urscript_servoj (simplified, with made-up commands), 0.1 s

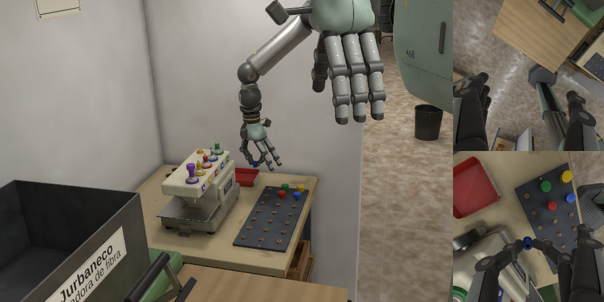R joints 77 78 -116 81 -53 5 -38, 385 -590 148, -2 3 -100, -67 74 4, 11, tips 0 -16 144, 23 85 142, 0 12 146, -23 83 143. L joints -17 140 39 112 -79 47 -128, 442 300 624, 0 0 -100, 0 -100 0, 126, tips 0 76 145, 23 -74 147, 0 -74 147, -23 -74 147. Torso joints 922. Base. Camera 678 895 803, -12 -92 -37, -99 16 -7
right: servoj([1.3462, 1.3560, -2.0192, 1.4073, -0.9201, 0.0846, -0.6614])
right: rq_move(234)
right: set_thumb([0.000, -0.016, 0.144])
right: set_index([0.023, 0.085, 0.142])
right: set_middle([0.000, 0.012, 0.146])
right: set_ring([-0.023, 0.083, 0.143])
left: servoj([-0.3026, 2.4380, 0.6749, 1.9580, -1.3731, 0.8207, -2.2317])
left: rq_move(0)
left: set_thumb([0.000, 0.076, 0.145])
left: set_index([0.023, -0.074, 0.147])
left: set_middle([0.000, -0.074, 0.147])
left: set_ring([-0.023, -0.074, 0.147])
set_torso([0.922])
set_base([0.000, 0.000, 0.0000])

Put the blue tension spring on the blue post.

right: servoj([1.4533, 1.3488, -1.9674, 1.3970, -1.0936, 0.0845, -0.7444])
right: rq_move(255)
right: set_thumb([0.000, -0.006, 0.140])
right: set_index([0.023, 0.086, 0.141])
right: set_middle([0.000, -0.002, 0.139])
right: set_ring([-0.023, 0.081, 0.144])
